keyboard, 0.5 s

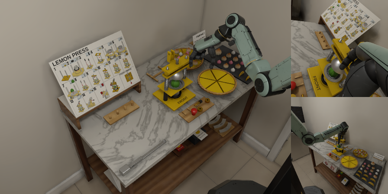R 275 860 1083, -3 99 -12, -99 -1 17, 56, tips 20 3 149, 20 105 150, 8 53 89, -14 49 80. Base. Camera 1116, -1 71 70, 100 1 0

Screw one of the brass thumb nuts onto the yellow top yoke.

> d40 f97 s23 i3 e12 l1 x26 thumb 0 16 0 index 0 -14 0
